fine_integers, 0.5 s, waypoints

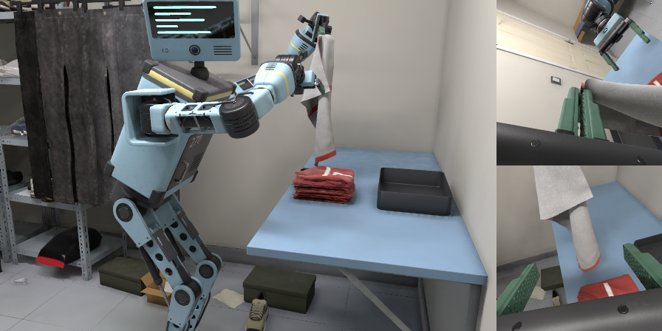R 491 94 1207, 17 86 -49, 99 -14 9, 108. L 505 314 1414, 22 -94 -28, -23 23 -95, 5. Base. Camera 785 -1577 1361, -29 93 -25, 96 30 0
49138,9416,120740,-16839,-15467,-10817,10757,50536,31403,141380,-4937,24308,-18655,482,0,0,0

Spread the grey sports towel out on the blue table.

49165,9412,122177,-16526,-15338,-10723,10757,49596,31003,141434,-2232,25408,-20002,0,47,57,5
